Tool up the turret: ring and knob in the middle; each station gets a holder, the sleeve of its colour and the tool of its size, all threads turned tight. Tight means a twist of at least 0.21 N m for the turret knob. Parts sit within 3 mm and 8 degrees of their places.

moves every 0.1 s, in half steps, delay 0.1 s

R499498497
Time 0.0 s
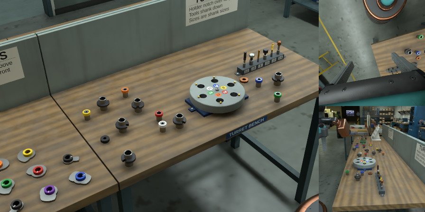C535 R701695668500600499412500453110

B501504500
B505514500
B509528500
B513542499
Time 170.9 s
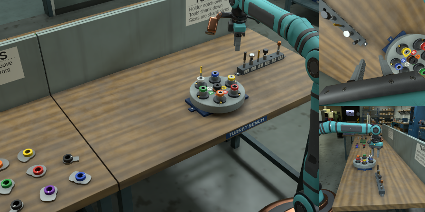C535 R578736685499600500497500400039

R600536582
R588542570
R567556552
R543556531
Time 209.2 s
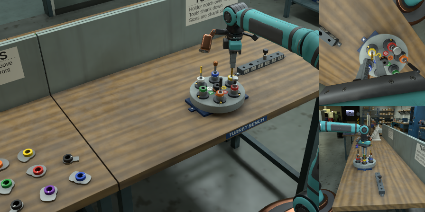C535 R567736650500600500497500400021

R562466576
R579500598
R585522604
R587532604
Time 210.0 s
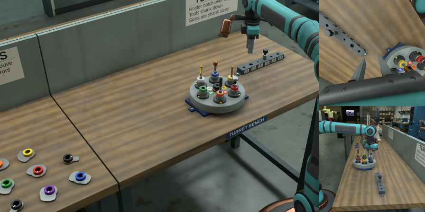C535 R591738681499600499497499400037

R586540606
R584540604
R582538602
R574534593
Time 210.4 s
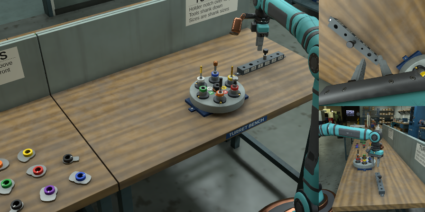C535 R605745700499600500497500400037

R564532579
R545528553
R527524531
R512514512
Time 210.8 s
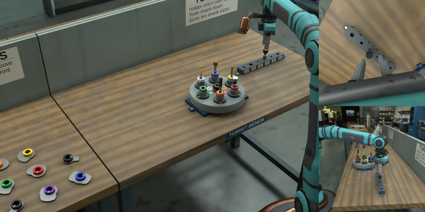C535 R616751713499600500497500400037

hold
hold
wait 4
R496496496
hold
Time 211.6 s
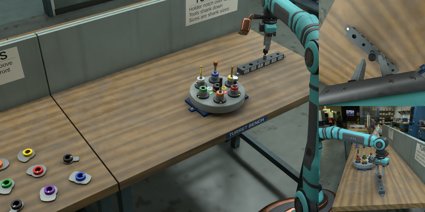C535 R617752714499600500497500400037

hold
hold
hold
R500510498
R500522498
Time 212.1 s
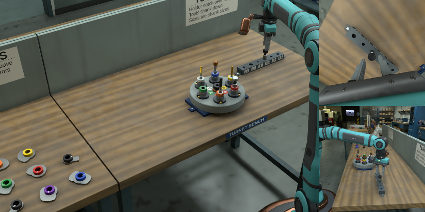C535 R616752714499600500497500400037

R498530498
R498530498
R498524498
R500518498
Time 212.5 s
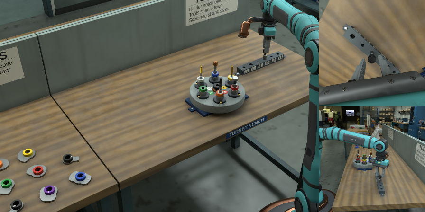C535 R616757714499600500497500400037

R500508498
hold
hold
R500496496500500500463
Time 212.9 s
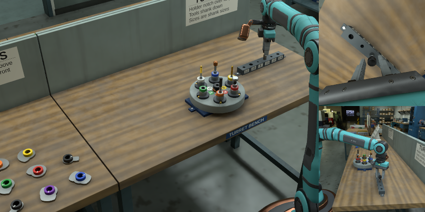C535 R616759714500600500497500400037

hold
hold
R498498498
R498494498
R498478498
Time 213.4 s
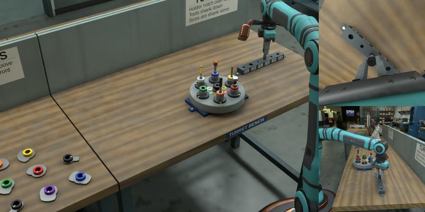C535 R616759713499600500497500400023

R500456498
R498420494
R492396488
R471388469
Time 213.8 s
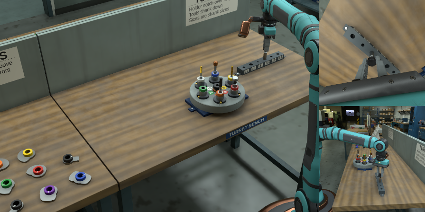C535 R616754714499600500497500400023

R451402447
R428432426
R416458412
R410480406
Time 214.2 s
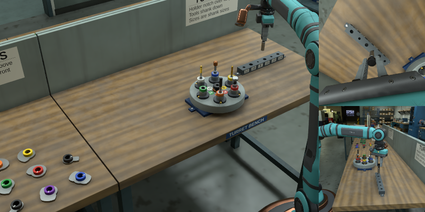C535 R609737707500600500497500400023

R407488402
R407490403
R405490401
R407490403
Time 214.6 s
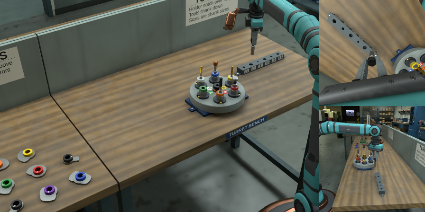C535 R594735691500600500497500400023

R407490403
R407492403
R407490403
R407492403
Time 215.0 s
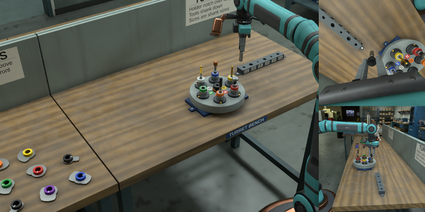C535 R578733674500600500497500400023

R407490403
R407490403
R407490403
R407490405
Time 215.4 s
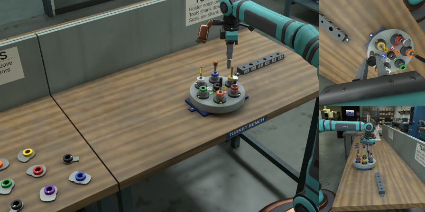C535 R562732658500600500497500400023

R407490405
R407492405
R411494409
R424502420
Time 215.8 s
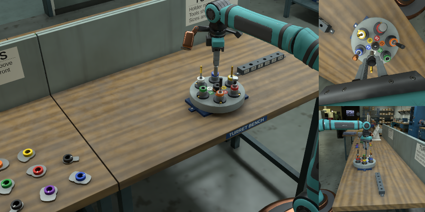C535 R546731642500600500497500400023

R440512436
R461520459
R479522479
R494516492
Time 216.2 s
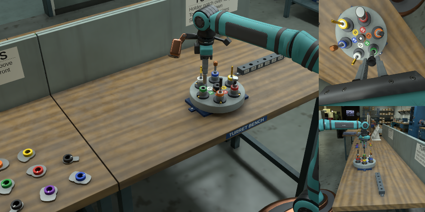C535 R534733630500600500497500400023

hold
hold
hold
hold
hold
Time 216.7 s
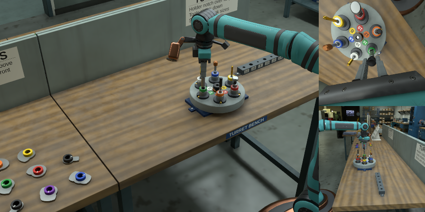C535 R533735629500600500497500400023

R504496500
R506496500
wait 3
R502502500
R500508498
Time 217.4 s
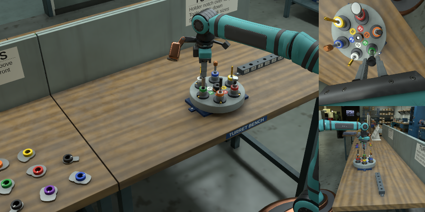C535 R534735629500600500497500400023

R500516498
R500522498
R502534500
R502544500
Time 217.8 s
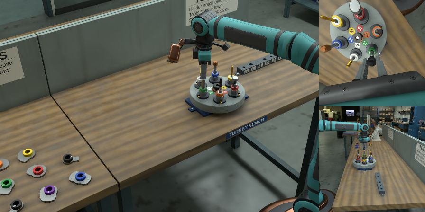C535 R534738629500600500497500400023

R502540500
R502528498
R502514498
hold
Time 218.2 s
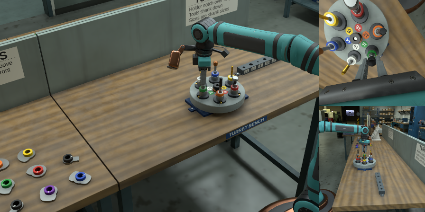C535 R534745630500600500497500400023

hold
R502500498500500500514
hold
hold
